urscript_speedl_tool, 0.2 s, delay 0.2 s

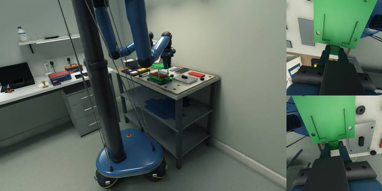R 155 370 1228, 0 100 0, 81 0 59, 29. L 32 369 1400, 0 100 0, -81 0 -58, 29. Base. Camera 1296, -4 44 90, 100 10 0

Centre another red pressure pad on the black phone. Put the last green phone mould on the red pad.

speedl(in_tool([-0.005, -0.007, 0.005, 0.00, 0.00, 0.00]), a=5) # right
rq_move(206) # right
speedl(in_tool([0.005, 0.007, 0.007, 0.00, 0.00, 0.00]), a=5) # left
rq_move(205) # left
set_base([0.000, 0.000, 0.00])
